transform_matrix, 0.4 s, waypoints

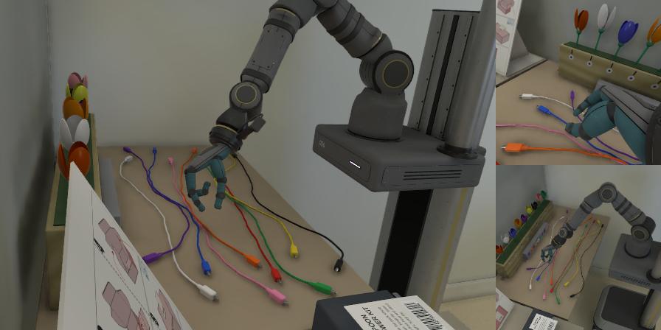R 540 213 80, -9 51 -86, 99 -1 -11, 8, tips 13 24 104, 13 53 105, 5 36 63. Base. Camera 740 908 413, -34 -88 -33, -94 33 10
matrix: 0.064 0.994 -0.087 0.540 0.863 -0.012 0.505 0.213 0.501 -0.108 -0.859 0.080; gripper: 0.008; thumb: 0.013 0.024 0.104; index: 0.013 0.053 0.105; middle: 0.005 0.036 0.063
base: 0.000 0.000 0.000

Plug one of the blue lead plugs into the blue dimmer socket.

matrix: 0.018 1.000 0.010 0.561 0.741 -0.020 0.671 0.253 0.671 -0.004 -0.742 0.050; gripper: 0.010; thumb: 0.013 0.024 0.105; index: 0.013 0.055 0.105
